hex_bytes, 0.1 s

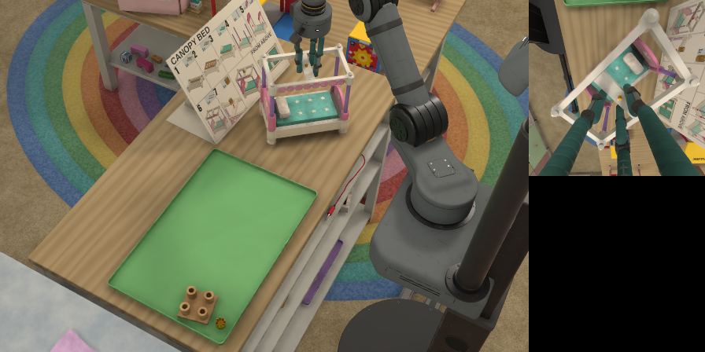R 117 1268 1397, -1 100 -1, -98 -1 -19, 38. Base. Camera 1496, -1 78 62, 100 1 0

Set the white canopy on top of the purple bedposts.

8008007FA7FE80E8068FE800800800
